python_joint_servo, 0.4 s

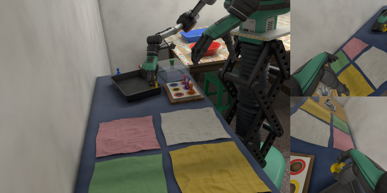R joints 19 40 -34 96 53 -55 -17, 473 -175 107, 0 -2 -100, 73 68 -1, 27, tips 15 25 124, 24 67 125, 6 67 125, -10 43 56, -22 41 51. L joints 33 66 -21 110 76 -71 -1, 480 296 350, 1 -1 -100, -87 49 -1, 96, tips 15 12 123, 21 -106 124, 4 -106 125, -13 -107 122, -28 -104 102. Torso joints 394. Base. Camera 968 875 608, -34 -83 -44, -89 43 -11
right.servo_j([0.331, 0.700, -0.585, 1.676, 0.916, -0.952, -0.303])
right.gripper.move(0.027)
right.move_thumb(0.015, 0.025, 0.124)
right.move_index(0.024, 0.067, 0.125)
right.move_middle(0.006, 0.067, 0.125)
right.move_ring(-0.010, 0.043, 0.056)
right.move_little(-0.022, 0.041, 0.051)
left.servo_j([0.568, 1.151, -0.361, 1.916, 1.318, -1.243, -0.017])
left.gripper.move(0.096)
left.move_thumb(0.015, 0.012, 0.123)
left.move_index(0.021, -0.106, 0.124)
left.move_middle(0.004, -0.106, 0.125)
left.move_ring(-0.013, -0.107, 0.122)
left.move_little(-0.028, -0.104, 0.102)
torso.move(0.394)
base.move(0.000, 0.000, 0.000)

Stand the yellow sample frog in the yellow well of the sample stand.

right.servo_j([-0.026, 0.840, -0.471, 2.051, 0.611, -0.918, 0.138])
right.gripper.move(0.012)
right.move_thumb(0.016, 0.040, 0.120)
right.move_index(0.023, 0.059, 0.123)
right.move_middle(0.006, 0.059, 0.122)
right.move_little(-0.021, 0.041, 0.052)
left.servo_j([0.568, 1.152, -0.361, 1.916, 1.317, -1.243, -0.017])
